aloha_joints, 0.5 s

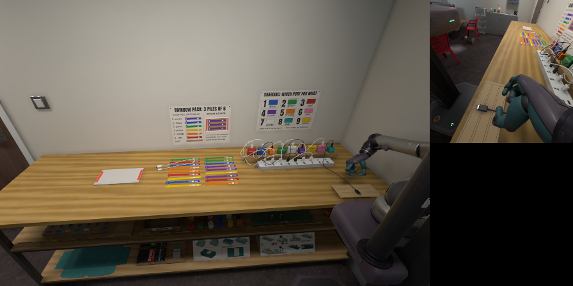R joints 60 83 66 70 146 -93 102, 452 -150 86, -50 2 -87, 4 100 0, 15, tips 17 26 107, 17 69 108, 7 43 74, -10 40 66, -22 39 60. Torso joints 719. Base. Camera -397 624 823, 85 1 -52, 1 -100 0
[1.050, 1.453, 1.159, 1.223, 2.548, -1.628, 1.789, 0.16, 0.017, 0.026, 0.107, 0.017, 0.069, 0.108, 0.007, 0.043, 0.074, -0.010, 0.040, 0.066, -0.022, 0.039, 0.060, 0.719, 0.000, 0.000, 0.000]

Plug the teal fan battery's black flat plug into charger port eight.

[1.084, 1.530, 1.075, 1.304, 2.443, -1.571, 1.667, 0.16, 0.017, 0.025, 0.106, 0.017, 0.069, 0.108, 0.007, 0.043, 0.074, -0.010, 0.041, 0.066, -0.021, 0.039, 0.060, 0.719, 0.000, 0.000, 0.000]
